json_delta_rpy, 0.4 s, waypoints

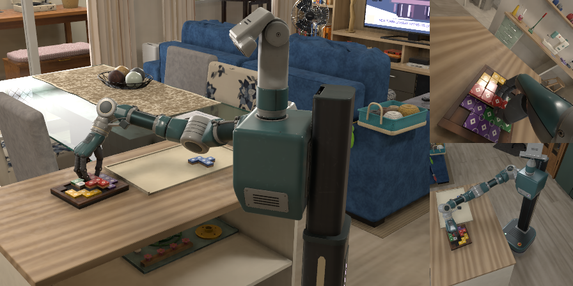R 695 -198 54, -4 2 -100, 40 92 1, 23, tips 15 28 124, 23 65 125, 6 65 125, -10 43 56, -22 42 51. Base. Camera -241 1220 788, 32 -88 -35, -94 -34 0

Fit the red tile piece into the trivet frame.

{"arm": {"position": {"x": 0.8, "y": -0.3, "z": -6.9}, "rotation": {"roll": 0.8, "pitch": 0.9, "yaw": -1.1}, "grip": 0.08, "thumb": {"thumb_x": 0.1, "thumb_y": 10.7, "thumb_z": -2.9}, "index": {"index_x": -0.5, "index_y": -4.4, "index_z": -1.0}, "middle": {"middle_x": -0.2, "middle_y": -5.6, "middle_z": -2.1}, "ring": {"ring_x": -0.2, "ring_y": -0.6, "ring_z": 0.5}, "little": {"little_x": 0.7, "little_y": -0.8, "little_z": 0.8}}}
